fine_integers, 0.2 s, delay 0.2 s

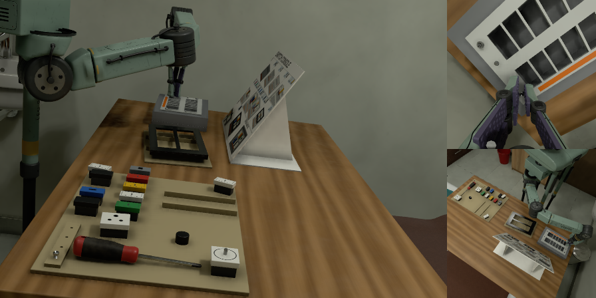R 336 610 67, 0 0 -100, -34 -94 0, 7. Base. Camera 939 -1144 454, -21 93 -29, 95 26 14
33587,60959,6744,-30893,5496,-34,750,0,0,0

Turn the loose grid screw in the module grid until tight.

33128,60650,6739,-25582,18199,-49,0,-13,10,1
